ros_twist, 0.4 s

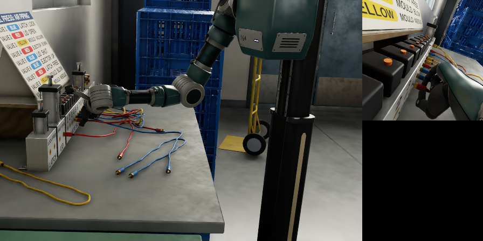R 554 -361 39, 28 -39 -88, -29 -90 31, 1, tips 18 35 105, 18 57 108, 6 45 63, -10 43 56, -22 42 50. Base. Camera 776 1119 492, -37 -89 -28, -93 37 5

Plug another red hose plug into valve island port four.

twist: {linear: {x: 0.009, y: -0.001, z: 0.001}, angular: {x: 0.00, y: 0.00, z: -0.01}}
gripper: {position: 0.000}
thumb: {thumb_x: 0.000, thumb_y: 0.000, thumb_z: 0.000}
index: {index_x: 0.000, index_y: 0.000, index_z: 0.000}
middle: {middle_x: 0.000, middle_y: 0.000, middle_z: 0.000}
ring: {ring_x: 0.000, ring_y: 0.000, ring_z: 0.000}
little: {little_x: 0.000, little_y: 0.000, little_z: 0.000}
cmd_vel: {linear: {x: 0.000, y: 0.000}, angular: {z: 0.000}}
